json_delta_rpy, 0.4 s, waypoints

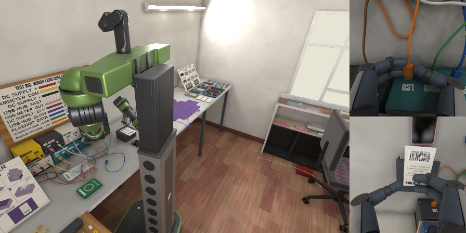R 317 -386 928, 0 0 -100, 11 99 0, 19, tips 0 -19 130, 12 18 130, -12 18 130. L 532 -163 837, 4 -8 -100, 36 93 -6, 11, tips 0 17 127, 12 -9 129, -12 -14 130. Base. Camera -447 716 1757, 28 -82 -50, -94 -33 2

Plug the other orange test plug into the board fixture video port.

{"right": {"position": {"x": -0.2, "y": 0.3, "z": -0.1}, "rotation": {"roll": -0.1, "pitch": -0.6, "yaw": 0.0}, "thumb": {"thumb_x": 0.0, "thumb_y": -0.5, "thumb_z": 0.6}, "index": {"index_x": 0.0, "index_y": -0.1, "index_z": 0.1}, "middle": {"middle_x": 0.0, "middle_y": -0.1, "middle_z": 0.6}}, "left": {"position": {"x": 0.0, "y": 0.0, "z": 4.0}, "rotation": {"roll": -0.7, "pitch": -0.3, "yaw": 0.1}, "grip": 0.00, "thumb": {"thumb_x": 0.0, "thumb_y": -5.3, "thumb_z": -2.3}, "index": {"index_x": 0.0, "index_y": 3.0, "index_z": -1.4}, "middle": {"middle_x": 0.0, "middle_y": 6.2, "middle_z": -3.1}}, "base": {"forward": 0.5, "left": 0.1, "turn_left": 0.0}}
